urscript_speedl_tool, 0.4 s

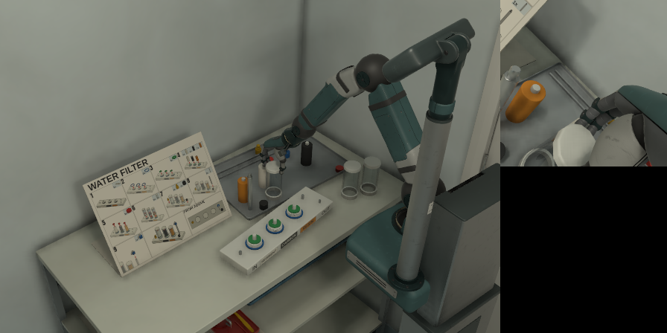R 66 1249 1635, 0 100 -1, -67 0 74, 51, tips 15 11 124, 24 77 125, 7 77 125. Base. Camera 1378, -1 61 79, 100 1 0

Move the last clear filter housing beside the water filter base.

speedl(in_tool([-0.019, -0.005, -0.035, 0.00, -0.01, 0.03]), a=5)
rq_move(159)
set_thumb([0.000, 0.000, 0.000])
set_index([0.000, 0.000, 0.000])
set_middle([0.000, 0.000, 0.000])
set_base([0.000, 0.000, 0.000])
